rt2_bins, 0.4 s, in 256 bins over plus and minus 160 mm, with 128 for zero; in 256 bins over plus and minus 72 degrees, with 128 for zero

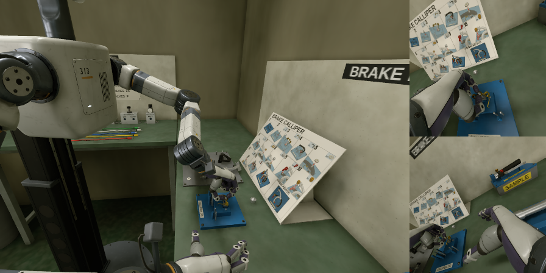R 538 -264 84, 18 91 -36, 98 -20 0, 96, tips 15 -12 123, 21 106 124, 4 106 125, -13 107 122, -28 104 102. L 563 -76 45, 12 -13 -98, -87 -49 -4, 1, tips 18 -34 106, 19 -56 108, 7 -44 65, -10 -42 58, -21 -41 53. Base. Camera 520 -575 474, -6 93 -37, 100 8 2

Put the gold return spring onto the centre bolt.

0 128 128 128 128 128 128 0 128 128 128 128 128 128 128 128 128 128 128 128 128 128 128 128 128 122 129 129 129 255 128 128 128 128 128 128 128 128 128 128 128 128 128 128 128 128 128 128
